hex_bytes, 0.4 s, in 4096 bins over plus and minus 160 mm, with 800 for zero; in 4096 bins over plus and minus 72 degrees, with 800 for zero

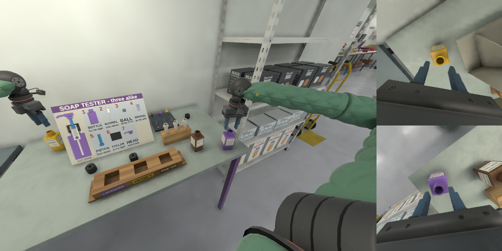R 228 390 540, 0 100 0, -99 0 -11, 45. L -746 364 532, 0 100 0, 97 0 -24, 47. Base. Camera 540, 0 58 82, 100 0 0

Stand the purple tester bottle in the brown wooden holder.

8008008008008008009687FE7F791D800800800929800800800
